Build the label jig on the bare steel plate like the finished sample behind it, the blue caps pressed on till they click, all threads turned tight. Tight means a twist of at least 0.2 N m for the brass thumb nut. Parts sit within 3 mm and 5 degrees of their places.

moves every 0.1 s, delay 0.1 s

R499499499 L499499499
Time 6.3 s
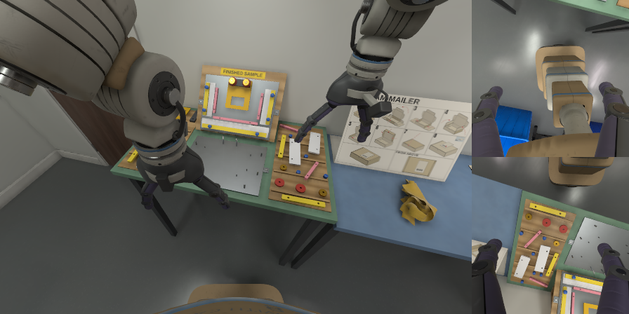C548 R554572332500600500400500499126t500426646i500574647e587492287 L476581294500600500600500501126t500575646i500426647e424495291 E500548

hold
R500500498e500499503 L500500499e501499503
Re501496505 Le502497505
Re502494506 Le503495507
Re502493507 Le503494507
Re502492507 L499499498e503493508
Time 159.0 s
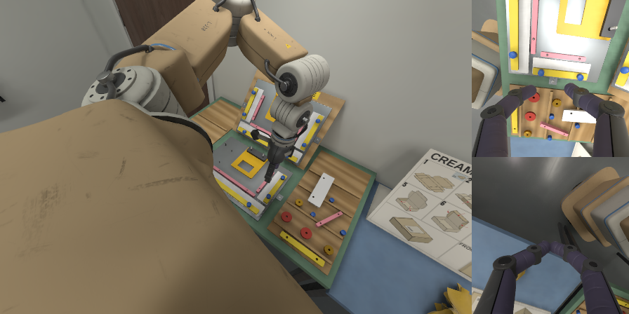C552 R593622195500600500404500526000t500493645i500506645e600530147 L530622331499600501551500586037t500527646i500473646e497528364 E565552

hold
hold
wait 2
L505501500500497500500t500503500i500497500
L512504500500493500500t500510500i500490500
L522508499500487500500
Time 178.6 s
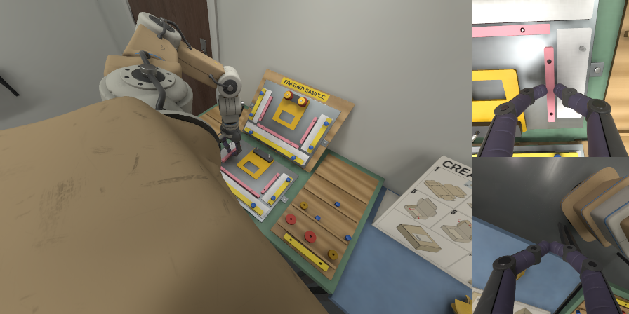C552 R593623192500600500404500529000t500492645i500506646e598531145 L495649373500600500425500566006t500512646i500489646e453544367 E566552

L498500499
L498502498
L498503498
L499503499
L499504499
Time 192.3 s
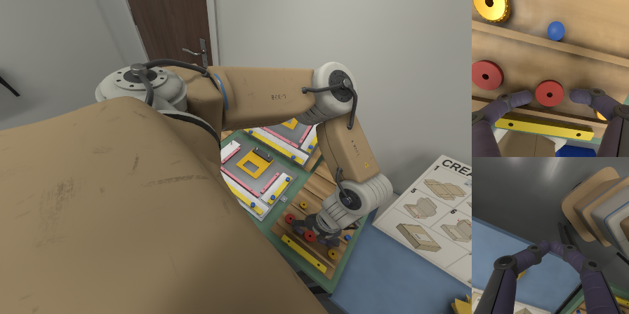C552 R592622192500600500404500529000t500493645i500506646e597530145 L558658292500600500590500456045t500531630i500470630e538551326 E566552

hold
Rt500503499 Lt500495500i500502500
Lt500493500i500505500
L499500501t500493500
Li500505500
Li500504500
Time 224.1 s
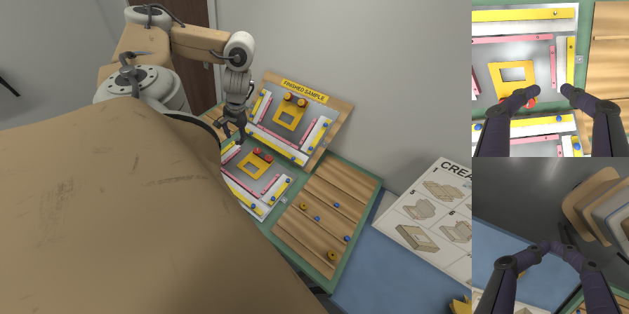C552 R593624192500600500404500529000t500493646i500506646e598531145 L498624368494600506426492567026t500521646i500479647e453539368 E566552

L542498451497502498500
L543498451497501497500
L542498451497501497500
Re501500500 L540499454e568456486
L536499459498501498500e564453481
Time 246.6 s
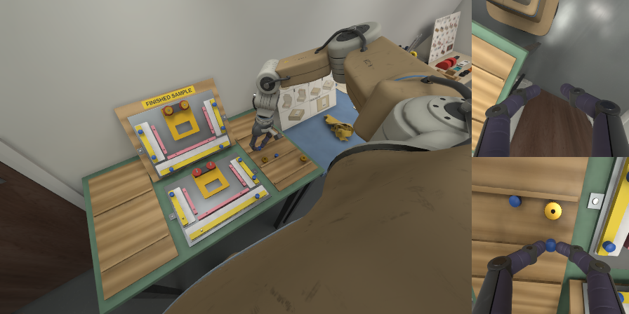C552 R522645374500600502419501442011t500486645i500514646e563544353 L398622233500600500457500410026t500521646i500479647e376525192 E457552

R463500440499495500500
R464499441499495500500
R463499440499495500500e460505501
R464499441499495500500e453506498
R464499442499495500500e449508494
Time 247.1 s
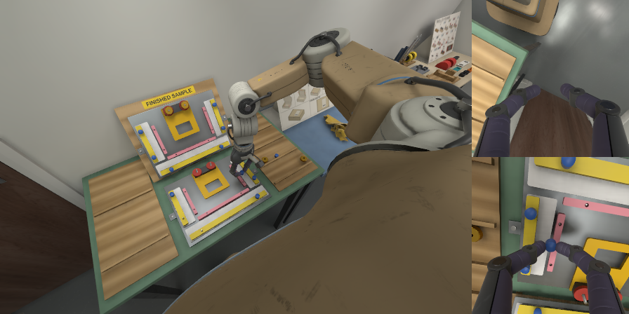C552 R502645341501600501425501434011t500486645i500514646e545547354 L398622233500600500457500410026t500521646i500479647e376525192 E457552

R464499441499496500500e445510489
R464499443500496501500e444510484
R464499442500496501500e442509478
R465499442499496500500e441504472
R467499446499497500500e444499468
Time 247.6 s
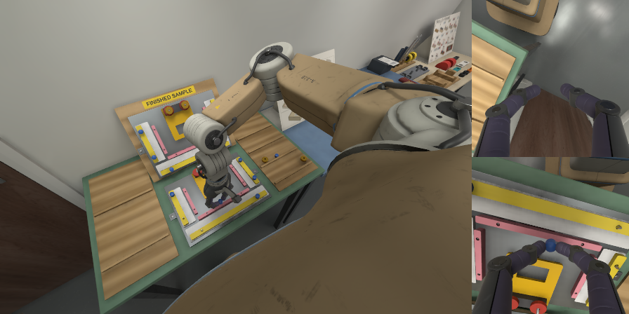C552 R485645314500600501429501429011t500486645i500514646e522551348 L398622233500600500457500410026t500521646i500479647e376525193 E457552

R471499453e454500468
R479499465500498501500
R486499475
R494499488
R499499496
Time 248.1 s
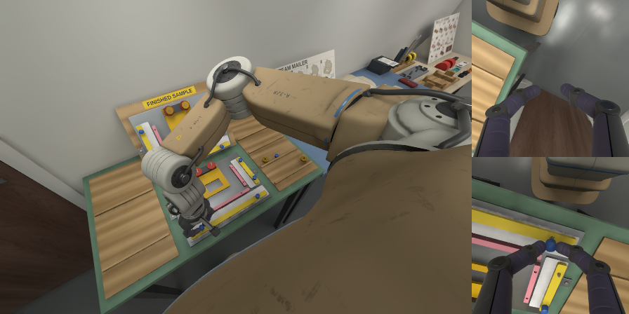C552 R473646296500600501432501427011t500487645i500514646e500552333 L398622233500600500457500410026t500521646i500479647e376525193 E457552

hold
hold
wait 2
R502499501
R503500502
hold
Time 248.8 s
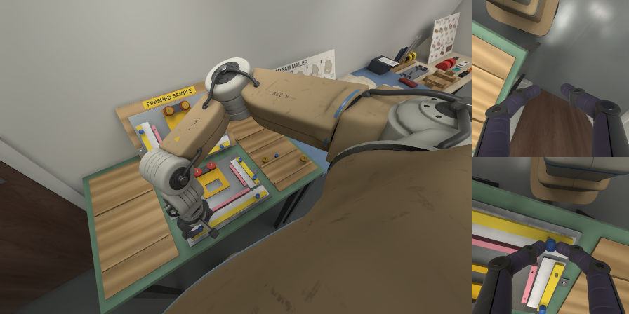C552 R473646296500600501432500427011t500487645i500514646e500552333 L398622233500600500457500410026t500521646i500479647e376525193 E457552

hold
hold
R502499499
R503500499
R503502499
R502503500
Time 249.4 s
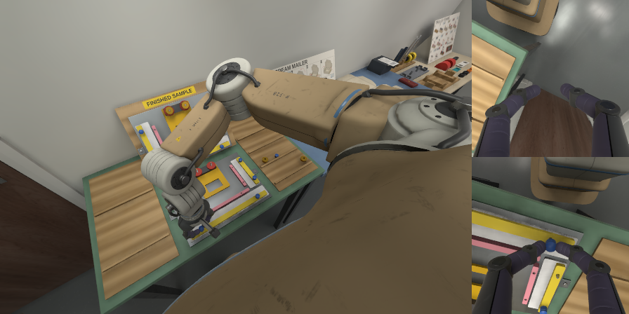C552 R473646295500600501432500427011t500487645i500514646e500553333 L398622233500600500457500410026t500521646i500479647e376525193 E457552

R501503500
R501504500
R502505500
R502504500
R501502500
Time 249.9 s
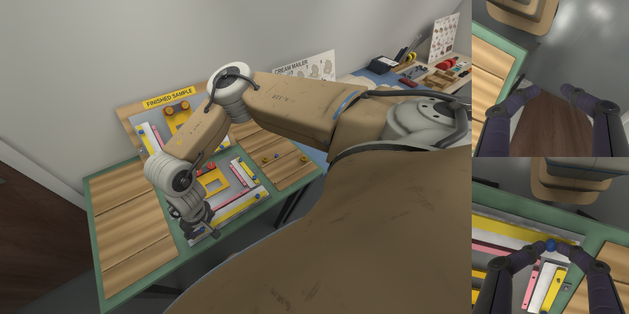C552 R473649296500600501432501427011t500487645i500514646e501554333 L398622233500600500457500410026t500521646i500479647e376525193 E457552

hold
hold
R502499499
hold
hold
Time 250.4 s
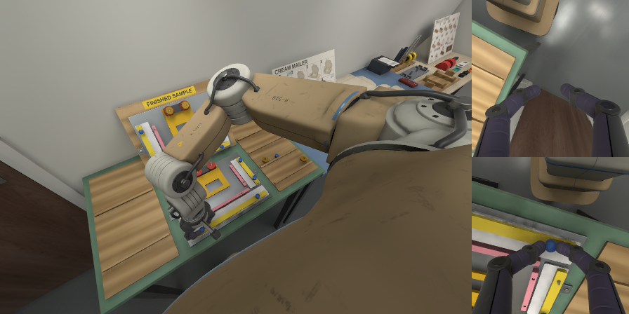C552 R473650296500600501432500427011t500486645i500514646e501555333 L398622233500600500457500410026t500521646i500479647e376525193 E457552

hold
R502499499
hold
hold
Rt500504499i500494499
R502498499t500501500i500499500
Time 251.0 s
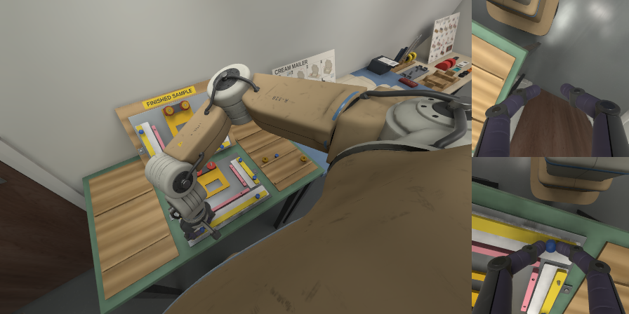C552 R473650295500600501432500427011t500486645i500514646e501555333 L398622233500600500457500410026t500521646i500479647e376525193 E457552

Rt500498500i500502500
R502497499t500496500i500504500
R501490500t500488500i500511500
R502482502500499500500t500487500i500511500e498482503
R510480511500492500500t500491500e506478511
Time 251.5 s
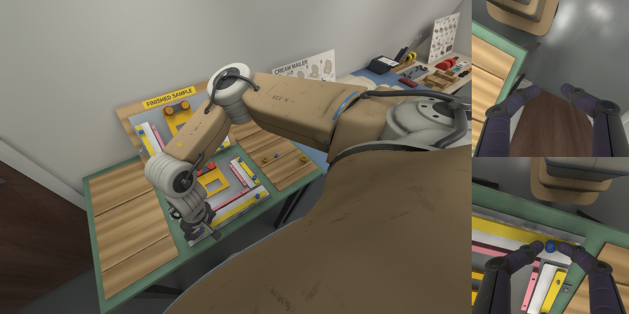C552 R473647295500600501432500427026t500478646i500521646e500552333 L398622233500600500457500410026t500521646i500479647e376525193 E457552

R518482522500484500500i500504500e517480519
R526489531500474500500e529485526
R531495537500466500500e535486527
R531499537500462499500
R529499535500461499500
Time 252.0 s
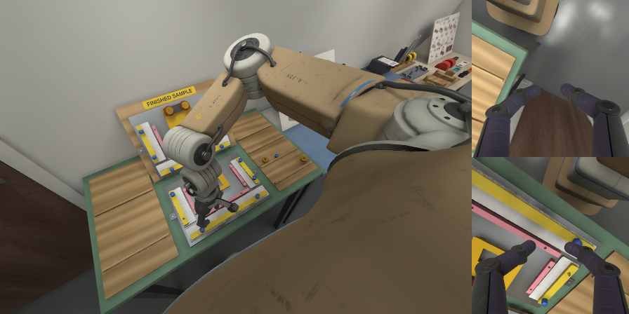C552 R483641307499600501460500408038t500472646i500527646e511544343 L398622233500600500457500410026t500521646i500479647e376525193 E457552

R526499531500461500500
R525499529500462500500
R525499529500461500500
R525499529500460499500
R523499528500460500500
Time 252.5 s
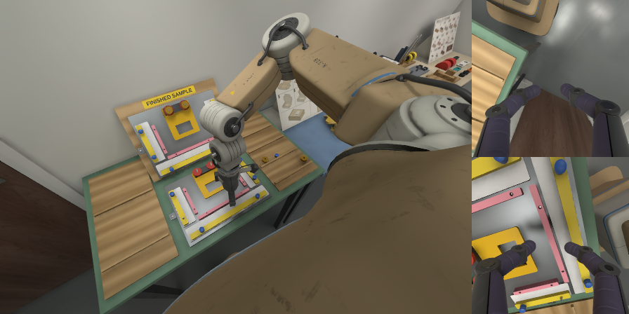C552 R497641325499600500535500406038t500472646i500527646e533539353 L398622233500600500457500410026t500521646i500479647e376525192 E457552

R522498527501460500500e534499506
R523499527501460500500e536502505
R524499527500461500500e533501502
R524499528500461500500e533503500
R523498528501461500500
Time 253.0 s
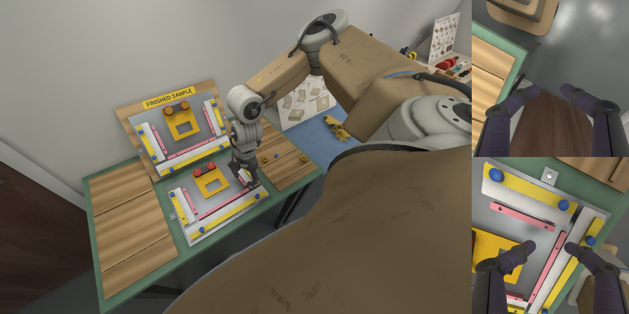C552 R509641340500600499587500450038t500472646i500527646e551539355 L398622233500600500457500410026t500521646i500479647e376525192 E457552

R525499529501460500500
R525499530500461500500e528501496
R527499533500461500500e526502496
R529500534501462500500e524500495
R527502532501466500500e519503495
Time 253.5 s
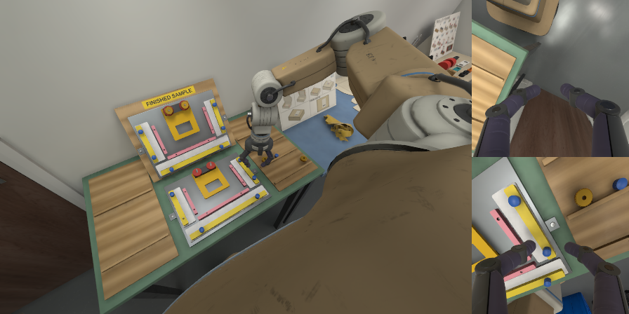C552 R521641356500600499598500517038t500472646i500527646e566539353 L398622233500600500457500410026t500521646i500479647e376525192 E457552

R524506529501472500500e512506497
R518509521501480500500e506505498
R511509513501487500500e500505500
R506505505
hold
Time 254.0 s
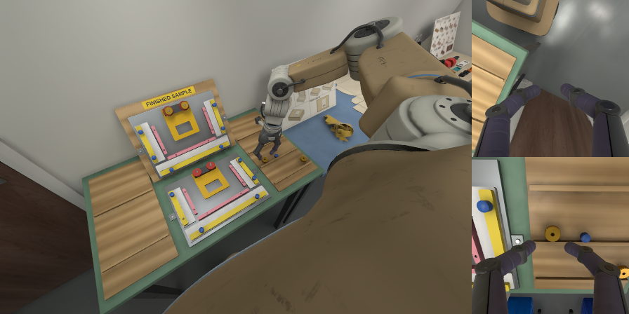C552 R531646368500600500585500553038t500472646i500527646e570542351 L397622233500600500457500410026t500521646i500479647e376525192 E457552

R500498499
hold
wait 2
R499498499
R498498498
hold
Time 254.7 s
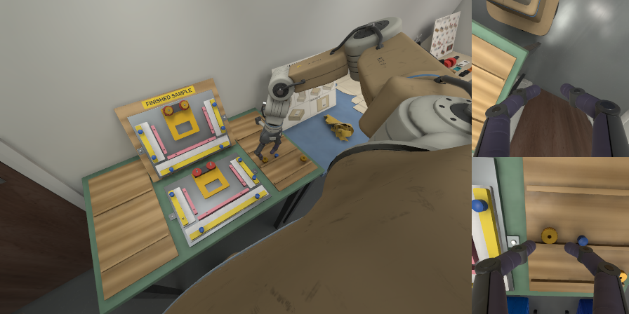C552 R531646368500600500585500553038t500472646i500527646e570542352 L397622233500600500457500410026t500521646i500479647e376525192 E457552

hold
hold
R500504500
R500509501
R500512500500499500500
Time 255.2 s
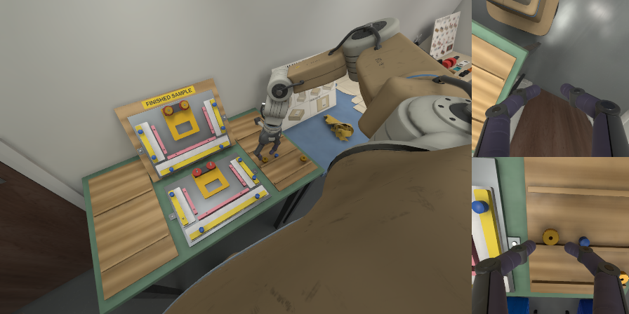C552 R530647368500600500585500553038t500472646i500527646e570542352 L397622233500600500457500410026t500521646i500479647e376525192 E457552

R500513499
R500511499
R500509499
R500505499
hold
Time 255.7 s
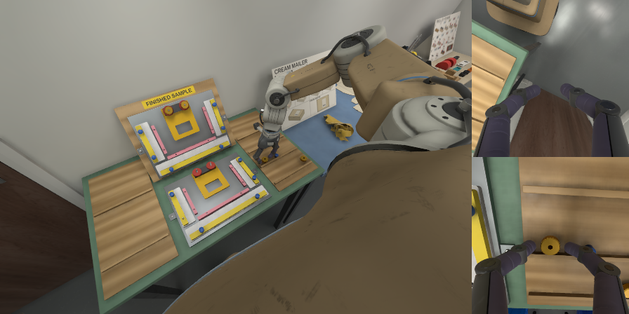C552 R530653368500600500584500554038t500472646i500527646e567545352 L398622233500600500457500410026t500521646i500479647e376525192 E457552

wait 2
R501498499500499500500t500505500i500496500
hold
R500498499500499500500
Rt500505500i500496500
Ri500496500
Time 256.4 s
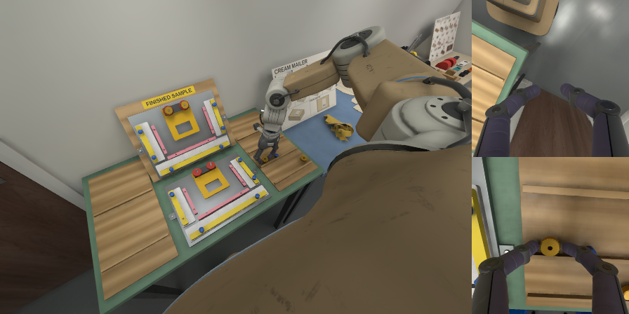C552 R530654368500600500584500555029t500477646i500523646e567546352 L398622233500600500457500410026t500521646i500479647e376525192 E457552

Rt500504500
Rt500505500i500496500
Rt500499500i500499500
Rt500505498i500492497
R501498499t500511495i500483493
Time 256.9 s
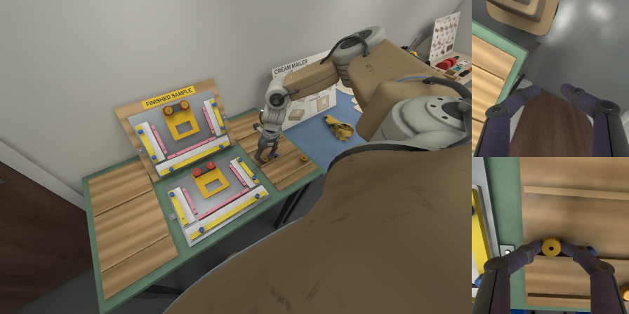C552 R530654368500600500583500555023t500481646i500521647e567546352 L398622233500600500457500410026t500521646i500479647e376525192 E457552

R501491498t500517493i500477490
R499483498i500478491
R493474497500498500500t500515494
R486469495500496499500
R470472491500491499500
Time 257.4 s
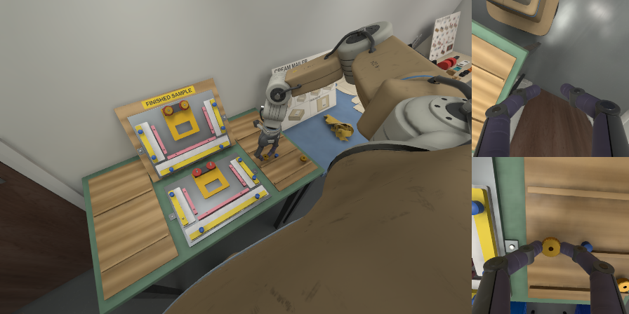C552 R529648368500600500583500556019t500483645i500519645e568543352 L397622233500600500457500410026t500521646i500479647e376525192 E457552

R455480488500487500500
R444489485500484500500
R439495484500482500500
R439498483500481500500
R440499483500481500500
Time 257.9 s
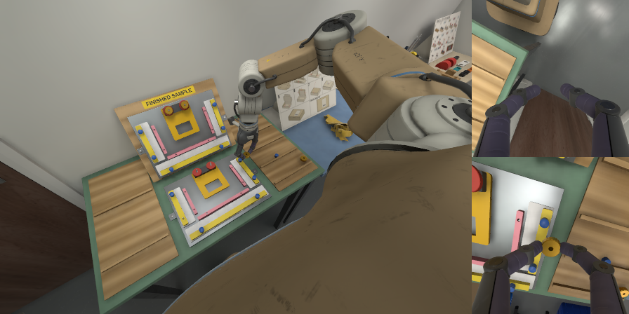C552 R504640362500600500565500576019t500483645i500518645e545540354 L398622233500600500457500410026t500521646i500479647e376525192 E457552

R446499484500484500500
R454498487500488501500
R467498491500493501500
R479498494500496501500
R490499496
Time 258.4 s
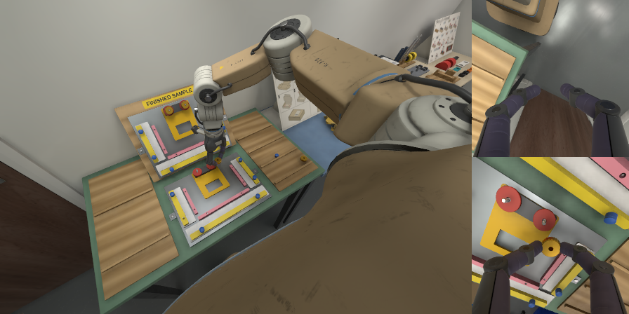C552 R480640356501600500547500588019t500483645i500518645e525541350 L398622233500600500457500410026t500521646i500479647e376525192 E457552

hold
R501499500
hold
hold
hold
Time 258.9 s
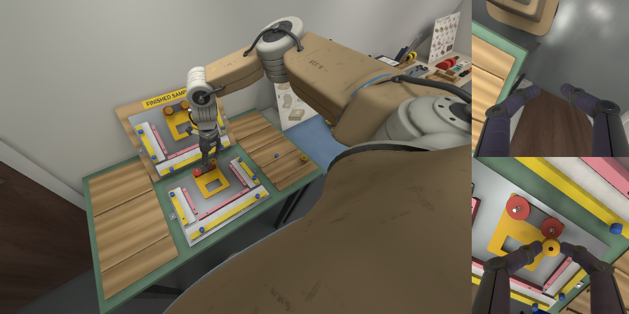C552 R478640355500600500546500589019t500483645i500518645e524541350 L398622233500600500457500410026t500521646i500479647e376525192 E457552

hold
R502498499
R503498500
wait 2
R501499499
hold
R499499500
R496499501
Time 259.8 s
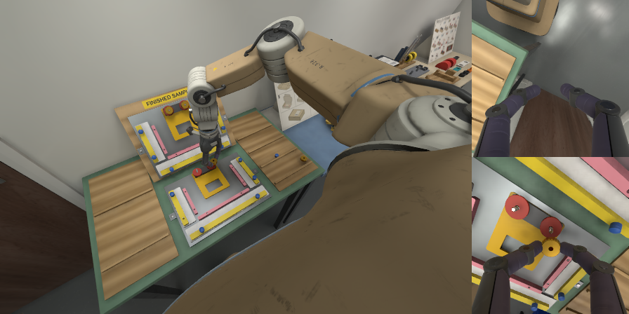C552 R479640355500600500546500589019t500483645i500518645e525541350 L398622233500600500457500410026t500521646i500479647e376525192 E457552

R493500503
R493500503
R495501502
R498503500
R500504500
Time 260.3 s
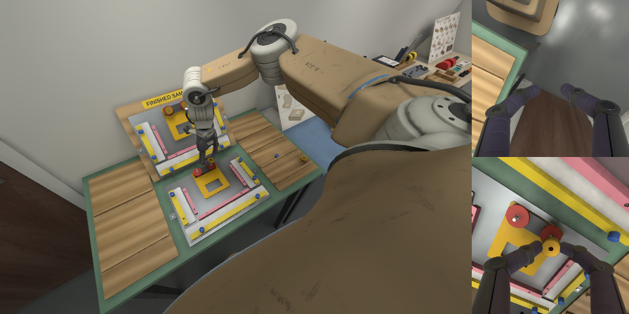C552 R475641357500600500546500589019t500483645i500518645e521542348 L398622233500600500457500410026t500521646i500479647e376525192 E457552

R501504499
R501505499
R501507499
R501506500
hold
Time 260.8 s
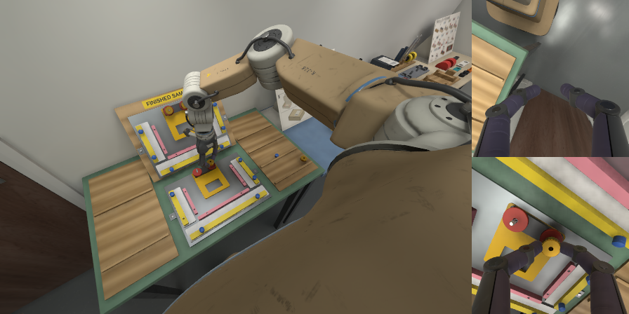C552 R475644357500600500546500589019t500483645i500518645e520545348 L398622233500600500457500410026t500521646i500479647e376525192 E457552

R501499499
hold
hold
R502499499500523500500
R502498499501546500500
R502499500501558500500
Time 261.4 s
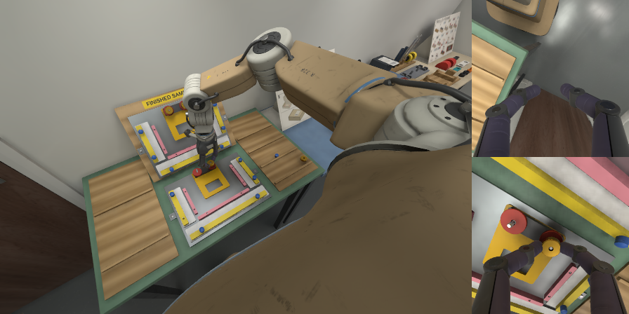C552 R475645357500600500555500583019t500483645i500519645e520545348 L398622233500600500457500410026t500521646i500479647e376525192 E457552

R502499500500559500500
R502499499500559500500
R502499499500559500500
R502499499500559500500
R502499499500560500500
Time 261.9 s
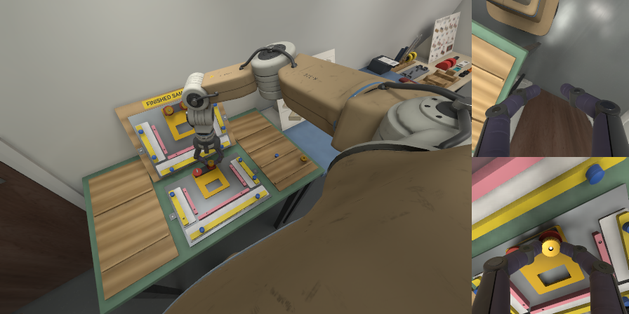C552 R475645357500600500599500485019t500482645i500518645e523552348 L398622233500600500457500410026t500521646i500479647e376525192 E457552

R502499499500560500500
R502499498500559500500e497504498
R501499498500559500500
R501498498500559500500e495498499
R501498498500558500500
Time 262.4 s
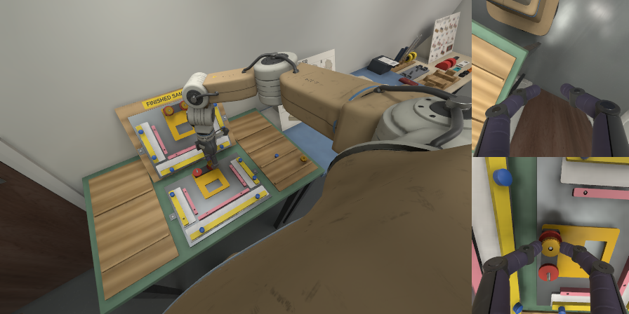C552 R475645357500600500536500407019t500482645i500518645e523555347 L398622233500600500457500410026t500521646i500479647e376525192 E457552

R501499499500558500500e496499499
R501499499500559500500
R501498499501558500500e496501498
R501499499500559500500e496500498
R501499499500558500500e496497499
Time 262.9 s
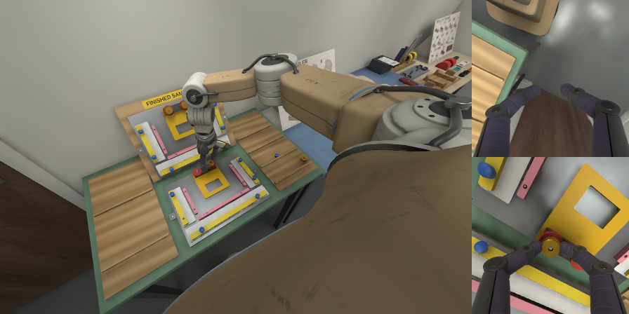C552 R475645357501600500438501421019t500482645i500518645e523555347 L398622233500600500457500410026t500521646i500479647e376525192 E457552

R501498499500559501500e497500500
R501498499501559500500e497500499
R501499499500559500500e497501498
R501499499500559500500e496499499
R501499499500558501500
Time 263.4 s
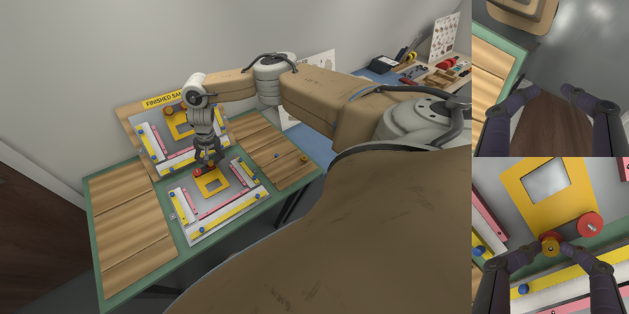C552 R475645357501600500400501504019t500482645i500518645e523554347 L398622233500600500457500410026t500521646i500479647e376525192 E457552

R501498499501559500500e498500499
R501499500501558500500
R501499500500558500500
R501499500500560501500
R502499500500555500500e499507497
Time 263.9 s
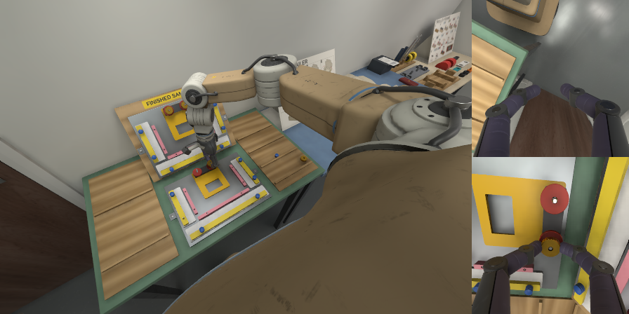C552 R475645357501600500453500588019t500482645i500518645e523556347 L398622233500600500457500410026t500521646i500479647e376525192 E457552

R502499499501535500500
R502499499501515500500
hold
hold
R502499500500493500500t500511496i500484495
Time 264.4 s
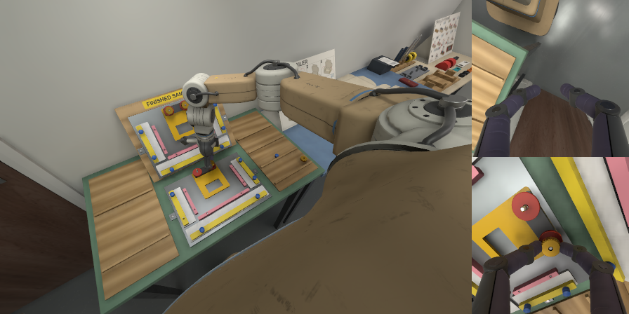C552 R475645357500600500504500600019t500482645i500518645e524558347 L398622233500600500457500410026t500521646i500479647e376525192 E457552

R502499500500484500500t500504499i500494499
R502499499500466500500t500499500i500501500
R502499499500449500500t500497500i500503500
R501499499499440500500e494488501
R500498500499439500500t500498500
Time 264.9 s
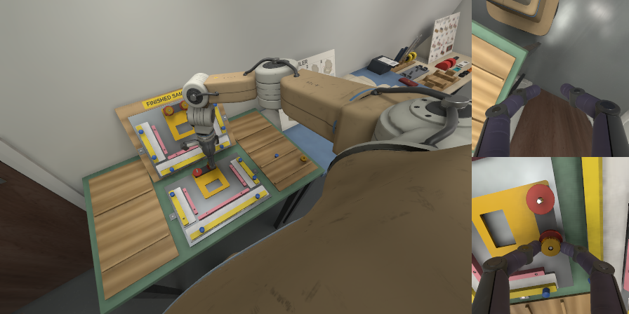C552 R476645357500600500460500592023t500480646i500520646e524557347 L398622233500600500457500410026t500521646i500479647e376525192 E457552

R501498499500438500500
R501498499500438500500
R502498499500438500500t500498500i500501500
R501499499500439500500i500502500
R501499499500439500500e492488499
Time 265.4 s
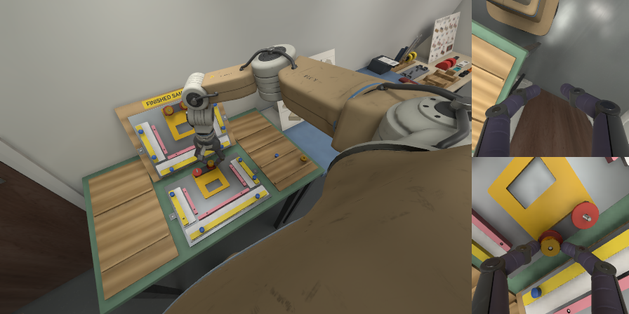C552 R475645357500600500400500497028t500477646i500522646e522550348 L398622233500600500457500410026t500521646i500479647e376525192 E457552

R501498499500438500500t500499500
R501498499500439500500
R501499499499439500500
R501498500500438500500i500501501
R501499499500438500500e489488497
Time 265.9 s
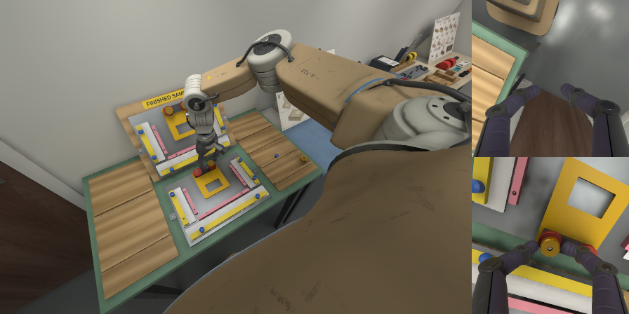C552 R475645357500600500447500415030t500476646i500523646e520545348 L398622233500600500457500410026t500521646i500479647e376525192 E457552

R501499499500439500500e493492497
R501498499500438500500e496497498
R502498499500438500500
R502498500500439500500e497500499
R501499499500439500500e498503499
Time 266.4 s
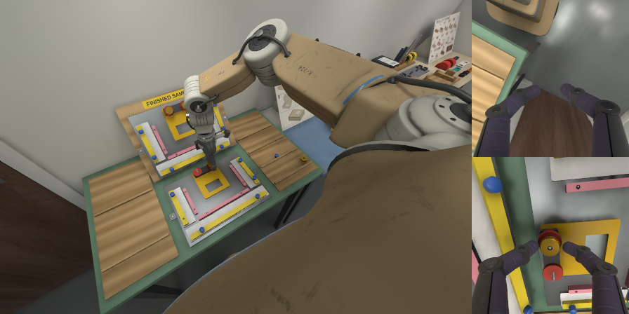C552 R475645357500600500552500414031t500476646i500524647e518541347 L398622233500600500457500410026t500521646i500479647e376525192 E457552

R502499499500440500500e499504500
R501498499500439500500e499502499
R501499499500439500500
R501499499500439500500e495501499
R501498499500438500500e498504500
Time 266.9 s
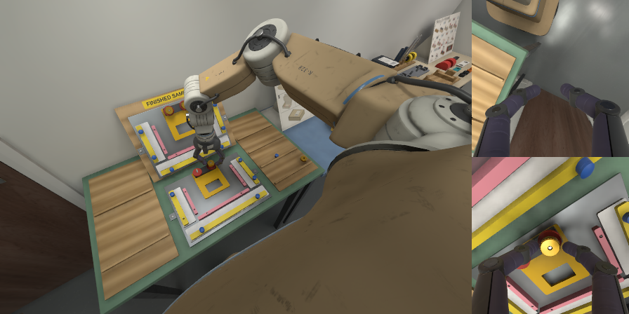C552 R475645357500600500599500516031t500476646i500524647e518541347 L398622233500600500457500410026t500521646i500479647e376525192 E457552

R502499500500438500500
R501499500500439500500e496499498
R500498499499439500500
R501499499499443500500
R502498500500463500500
